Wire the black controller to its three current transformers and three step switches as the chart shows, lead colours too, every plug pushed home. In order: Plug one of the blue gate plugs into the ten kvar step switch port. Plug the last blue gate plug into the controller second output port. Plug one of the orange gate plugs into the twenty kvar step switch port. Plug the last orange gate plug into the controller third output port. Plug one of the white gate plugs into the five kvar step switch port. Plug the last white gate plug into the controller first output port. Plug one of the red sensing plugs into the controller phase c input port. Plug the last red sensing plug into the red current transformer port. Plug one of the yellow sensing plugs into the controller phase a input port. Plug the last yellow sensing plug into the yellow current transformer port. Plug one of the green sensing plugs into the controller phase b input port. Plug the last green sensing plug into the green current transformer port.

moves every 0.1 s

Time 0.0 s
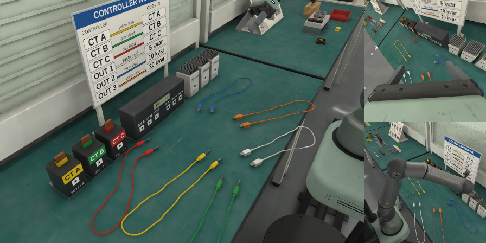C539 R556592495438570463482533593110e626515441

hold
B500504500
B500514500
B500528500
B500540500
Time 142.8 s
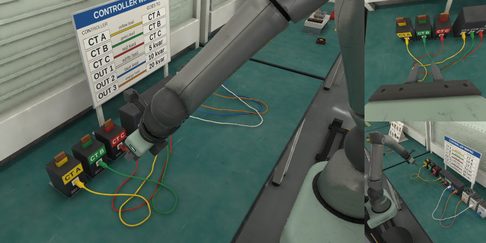C539 R472627377456584530556500583030e565517364

done
